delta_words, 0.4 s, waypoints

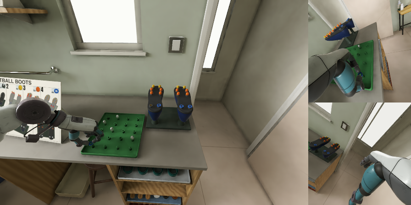R 449 45 202, 0 100 0, 5 0 100, 119, tips 21 -14 152, 30 130 154, 6 130 155. L -291 480 343, 0 100 0, -90 0 -43, 3, tips 24 -39 134, 27 -71 136, 9 -55 81. Base. Head 3 36. Camera 514, 0 59 81, 100 0 0

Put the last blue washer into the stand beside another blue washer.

R right 0t500500500i500500500 L right 87 up 107 away 42 ccw 4 close 3t501495498i501505498m500500500 B500500500
